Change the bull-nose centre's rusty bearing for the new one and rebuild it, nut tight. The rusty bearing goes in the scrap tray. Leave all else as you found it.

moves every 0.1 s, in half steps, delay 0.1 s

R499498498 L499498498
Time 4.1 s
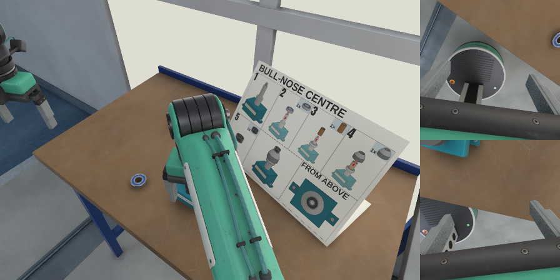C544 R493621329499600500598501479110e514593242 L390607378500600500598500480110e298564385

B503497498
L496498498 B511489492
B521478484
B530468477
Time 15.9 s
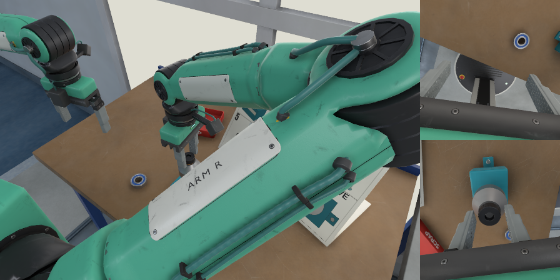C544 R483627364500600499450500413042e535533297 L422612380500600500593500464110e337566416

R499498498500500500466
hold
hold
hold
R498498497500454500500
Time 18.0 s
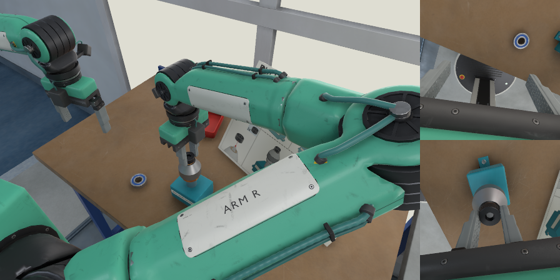C544 R484627364500600500546500589029e545549297 L422612380500600500593500464110e337566416

R494498499500386500500
R494498499500386500500e501502504
R496498498500386500500
R496498498499386498500
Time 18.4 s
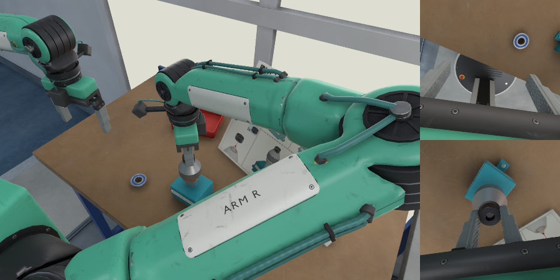C544 R484627364500600500466500594029e545550297 L422612380500600500593500464110e337565416

R496498498499386498500e496496505
R495498496499384498500
R495498496499386498500
R495498496497386500500e499502506
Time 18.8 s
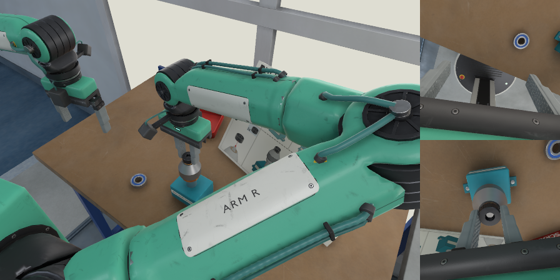C544 R484627364500600501412500548029e545549297 L422612380500600500593500464110e337565416

R495498496497386500500e495494506
R498498497499386498500
R498498497499394498513
R498498497499430498500
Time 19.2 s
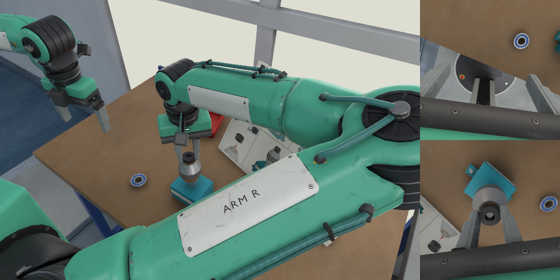C544 R483627364499600500405499469029e545550297 L422612380500600500593500464110e337566416

hold
hold
hold
hold
R499500498500546500500
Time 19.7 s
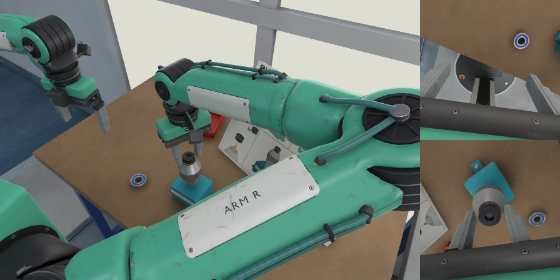C544 R483627364500600500413500450042e546551298 L422612380500600500593500464110e337566416

R499500498500592500500e494488502
R496498498502614499500
R496496498502614499500
R497498500501614502500e490480500
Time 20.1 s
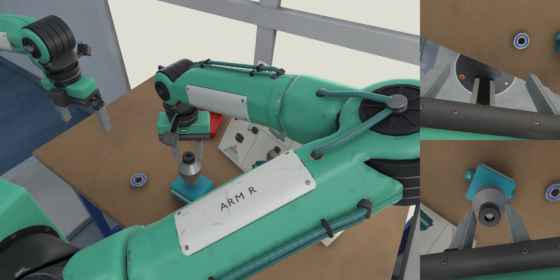C544 R483627364500600500402500520042e544546298 L422612380500600500593500464110e337566416

R497498500501614502500
R499498498500614500500
R499498498502614499500
R499498498502612499500e486476501
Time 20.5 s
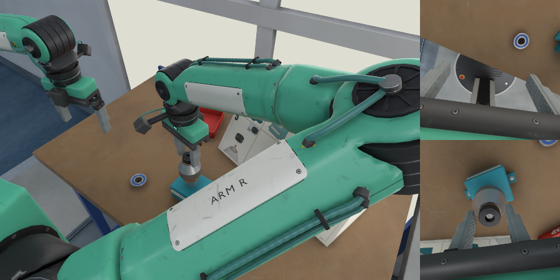C544 R483627364499600500449500586042e541541297 L422612380500600500593500464110e337566416

R498498497500612500500
R497498500501614502500
R497498500500616500500e490484503
R499498498500614500500e496496505
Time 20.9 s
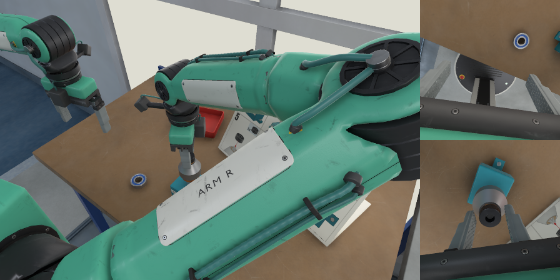C544 R483627364500600500529500596042e538536297 L422612380500600500593500464110e337566416

R499498498500614500500e497496502
R499498498502614499500e500500503
R499498498502614499500e500502503
R499498498501614502500e502506503
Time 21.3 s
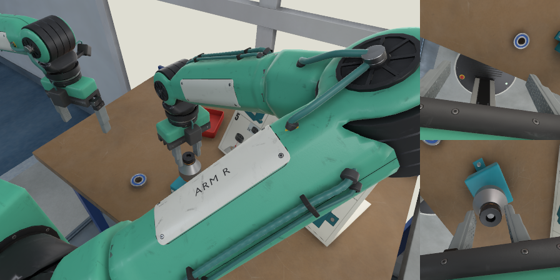C544 R483627364500600500590500544042e537536297 L422612380500600500593500464110e337566416

R499498498501614502500e495496504
R499498498500614500500e501502504
R497498500500614500500e498498507
R497498500501614502500e504508505
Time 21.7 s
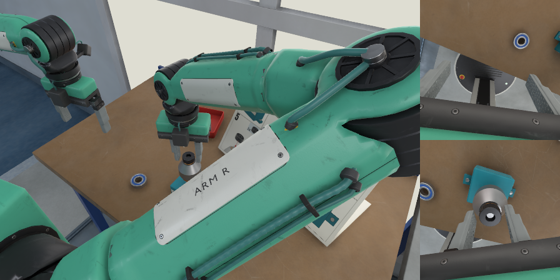C544 R483627364500600500593500464042e537536297 L422612380500600500593500464110e337566416

R498498497503614500500e500500503
R499500496502614499500e505508504
R499498498500614500500e499500506
R497498500501614502500e498504507
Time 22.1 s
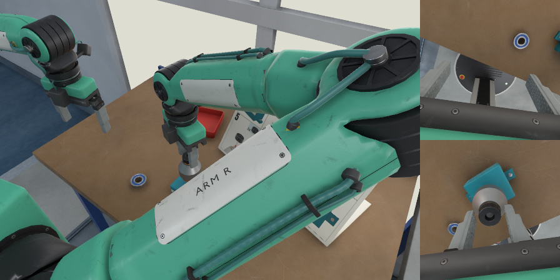C544 R483627364500600500536500407042e538536297 L422612380500600500593500464110e337566416

R497498500501614502500e497498502
R498498497500614500500e490488503
R499498498502606499500
R497498500502568499500
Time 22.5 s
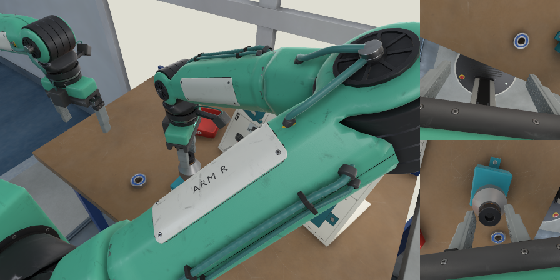C544 R483627364500600500458500409042e535533297 L422612380500600500593500464110e337566416

R497498500500526500500
R499498498
R499498498500500500460
R498498497500500500460
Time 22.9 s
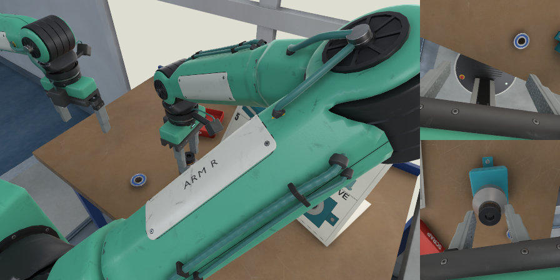C544 R483627364500600499447500415034e534532297 L422612380500600500593500464110e337566416

R498498497500500500466
hold
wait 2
R498498497500454500500e514520505
R498498497500408500500
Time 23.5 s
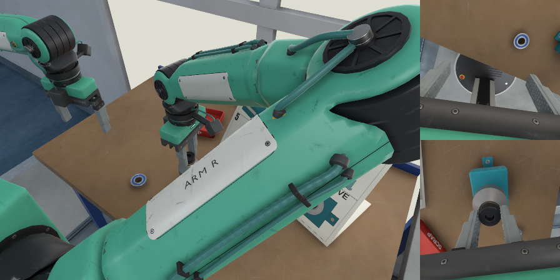C544 R483627364500600499449500414030e535533297 L422612380500600500593500464110e337566416

R498498497500386500500
R499498498499384498500e524536504
R499498498499386498500
R499498498500386500500
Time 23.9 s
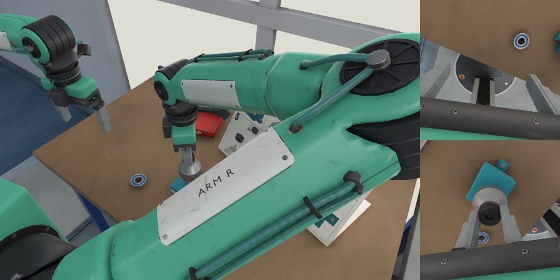C544 R483627364500600500528500404030e540540297 L422612380500600500593500464110e337566416

R499498498499386498500e518532506
R499498498499386498500
R497498500497386500500
R497498500499386498500e511526507
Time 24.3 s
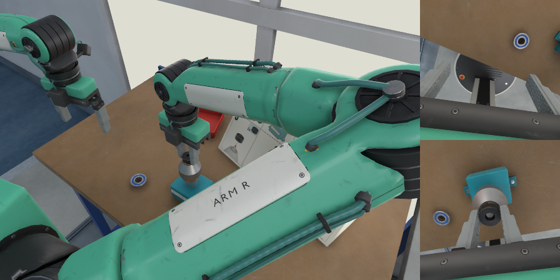C544 R483627364500600501589500455030e543545297 L422612380500600500593500464110e337565416

R497498500499386498500
R497498500499386498500e511526507
R497498500499386498500e501504504
R497498500499386498500
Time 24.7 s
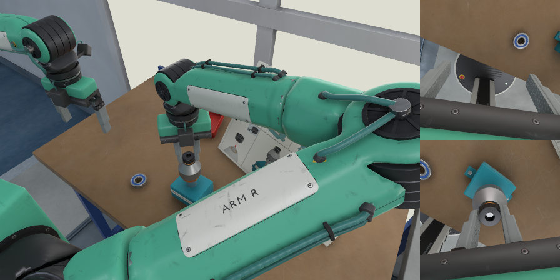C544 R484627364500600500594500535030e545550297 L422612380500600500593500464110e337566416

R497498500500386500500
R497498500500386500500e501502502
R494498499500386500500
R494498499500386500500
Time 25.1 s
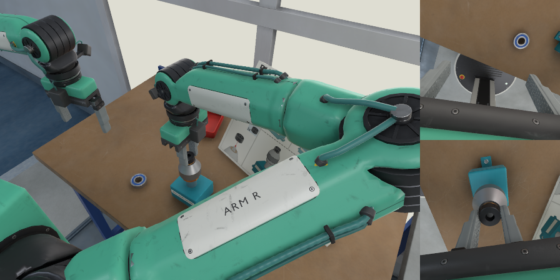C544 R484627364499600500547500588030e545550297 L422612380500600500593500464110e337566416

R494498499500386500500e498498504
R496498498499386498500e494490505
R496498498499386498500
R496498498499386498500
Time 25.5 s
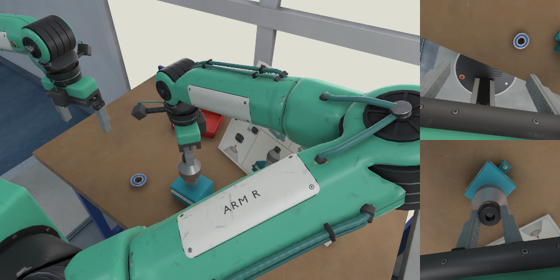C544 R484627364500600500457500590030e545549297 L422612380500600500593500464110e337566416

R496498498497386500500e499498506
R496498498497386500500
R496498498499386498500
R496498498499384498500e495494506
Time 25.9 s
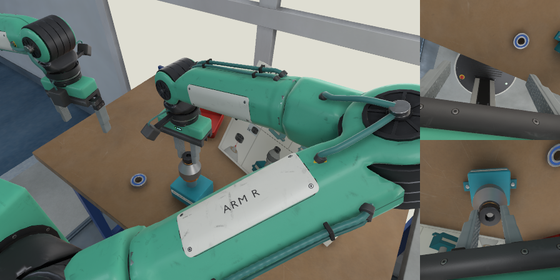C544 R483627364500600500405500530030e545550298 L422612380500600500593500464110e337566416

R498498497499384498500
R498498497499394498513
R498498497500432500500
hold
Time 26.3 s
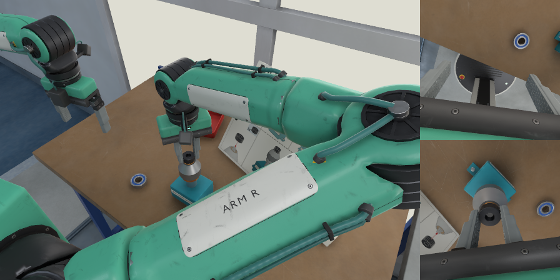C544 R483627364500600499408500461033e545550298 L422612380500600500593500464110e337566416

hold
hold
hold
R499500498500546500500
R499498498500592500500
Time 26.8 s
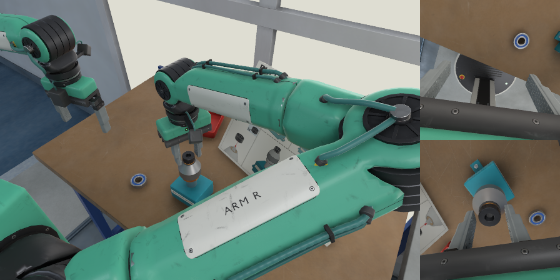C544 R483627364500600500413499451043e546551298 L422612380500600500593500464110e337566416

R497498500502612499500e490480503
R496498498502612499500
R496498498500614500500
R499498498500614500500
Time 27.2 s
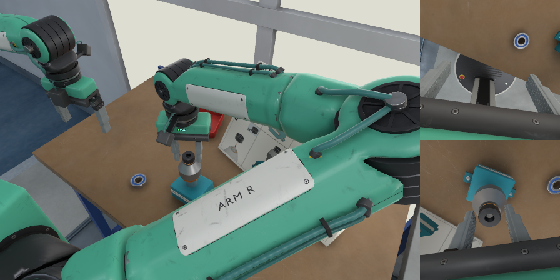C544 R483627364500600500405500531043e543545297 L422612380500600500593500464110e337566416

R499498498500614500500e488478501
R499498498503614500500
R497498500503614500500
R497498500500614500500
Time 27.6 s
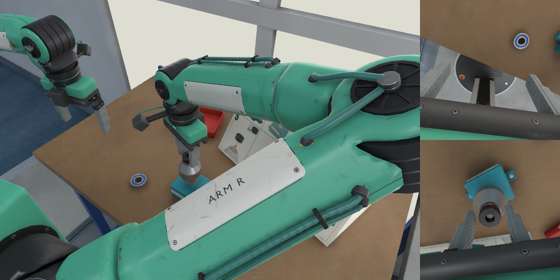C544 R483627364499600500458499591043e540539297 L422612380500600500593500464110e337566416

R497496500500614500500
R499496498500614500500e494492502
R498498497500614500500e500502503
R500500497501614502500e505510504
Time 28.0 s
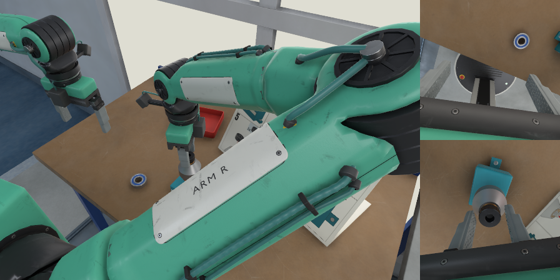C544 R483627364500600500539500592043e537536297 L422612380500600500593500464110e337566416

R499498498502614499500e498500504
R499498498500614500500e501502504
R497498500500614500500e499500506
R497498500501614502500e502504503
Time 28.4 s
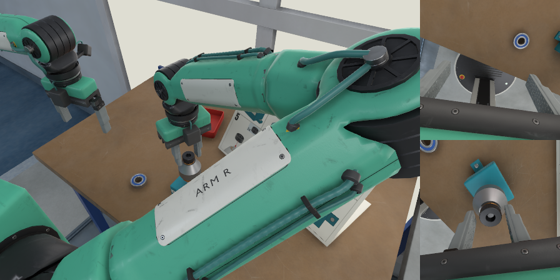C544 R483627364500600500590500543043e537536297 L422612380500600500593500464110e337566416

R499500498503614500500e500502503
R499498498502614499500e495496504
R499498498500614500500e499500506
R499498498501614502500e500500503
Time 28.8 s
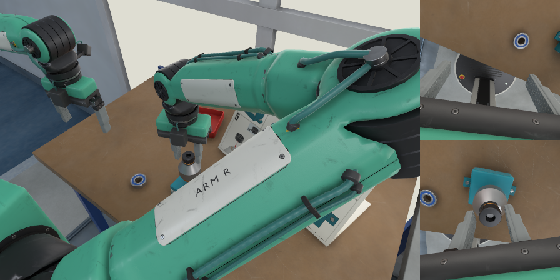C544 R483627364500600500593500463043e537536297 L422612380500600500593500464110e337566416

R499498498501614502500e502506503
R498498497500614500500e501502504
R498498497500614500500e504508505
R497498500502614499500
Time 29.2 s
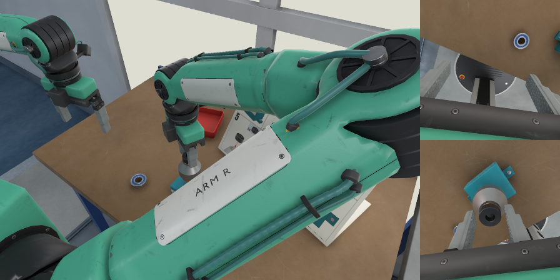C544 R483627364500600499527499404043e538536297 L422612380500600500593500464110e337566416

R497498500503614500500e485480504
R496498498503606500500
R498498497500568500500
R499498498500526500500
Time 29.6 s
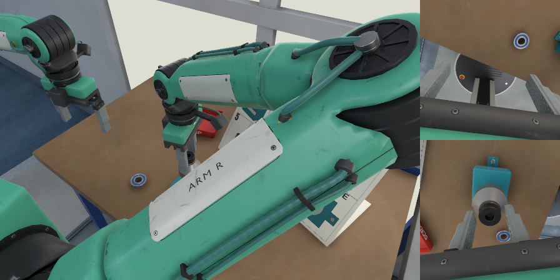C544 R483627364500600500451500413043e534531297 L422612380500600500593500464110e337565416

hold
R499500498500500500460
R499498498500500500460
R499498498500500500464
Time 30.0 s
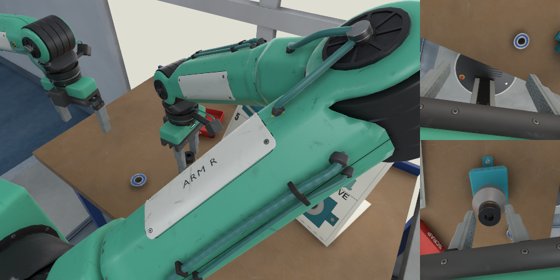C544 R483627364500600500447500415037e534531297 L422612380500600500593500464110e337566416

R498498497
hold
hold
R498498497500454500500
R498498497500408500500e522534503
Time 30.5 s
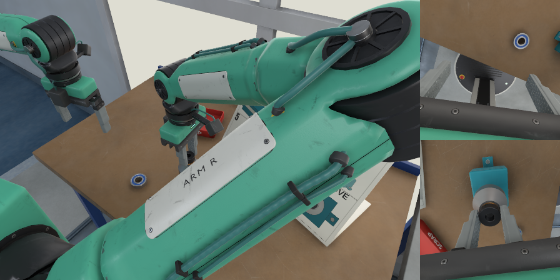C544 R483627364500600500457500410030e535532297 L422612381500600500593500464110e337566416

R498498497499386498500
R499498498499386498500e522538506
R499498498499386498500
R499498498499386498500
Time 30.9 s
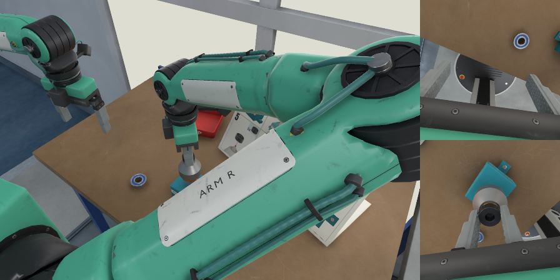C544 R483627364500600500537500407030e540539297 L422612380500600500593500464110e337566416

R499498498499386498500e518532506
R499498498499386498500
R497498500499386498500
R497498500499386498500e512526509
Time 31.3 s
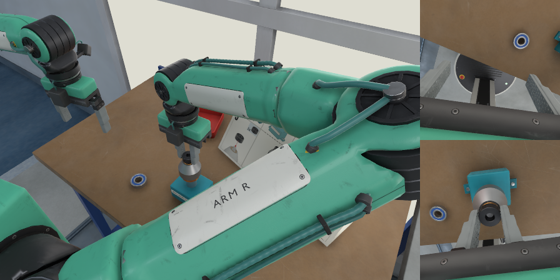C544 R483627364500600501593501464030e543545296 L422612380500600500593500464110e337566416

R497498500499386498500
R497498500499386498500e510528510
R497498500498386497500
R497498500499384498500e498498507
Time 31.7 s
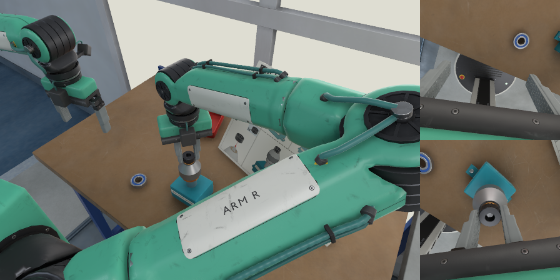C544 R484627364499600500590501544030e546550297 L422612380500600500593500464110e337566416

R497498500500386497500
R496498498500386497500
R496498498500384500500e497498502
R496498498500384500500
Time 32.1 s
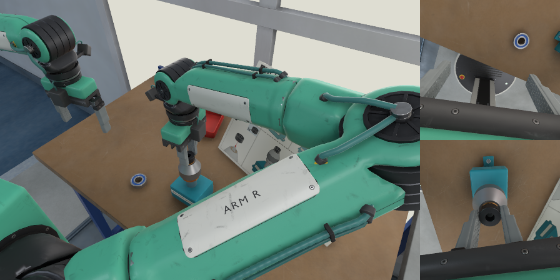C544 R484627364499600500528500596030e545549297 L422612380500600500593500464110e337566416

R496498498499386498500
R496498498499386498500e500498503
R496498498500386500500
R496498498499386498500
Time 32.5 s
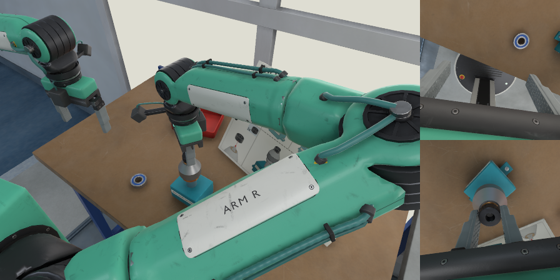C544 R484627364500600500448500586030e545549297 L422612380500600500593500464110e337566416

R496498498499386498500e496496505
R496498498497386500500
R496498498497386500500
R498498497499386498500
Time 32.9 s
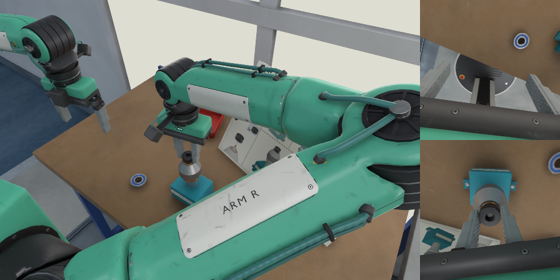C544 R483627364500600500402500520030e545550297 L422612380500600500593500464110e337566416

R498498497499386498500
R498498497499394498512e508522507
R498498497499432498500
R498498497500472500500
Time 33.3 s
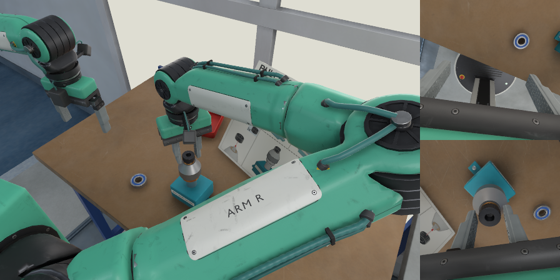C544 R483626364500600500412500453042e547554298 L422612380500600500593500464110e337566416

hold
hold
hold
R499498498500546500500
R497498500500592500500e481458502
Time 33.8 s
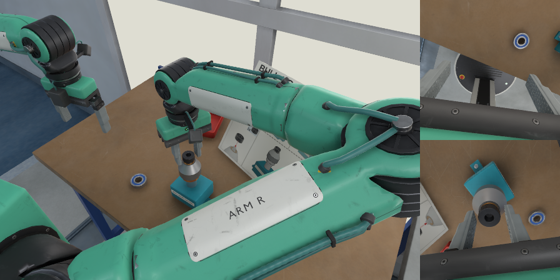C544 R483627364500600500412499453042e546553297 L422612380500600500593500464110e337566416

R497498500502612499500
R497496500502614499500
R499498498500614500500
R499498498500614500500
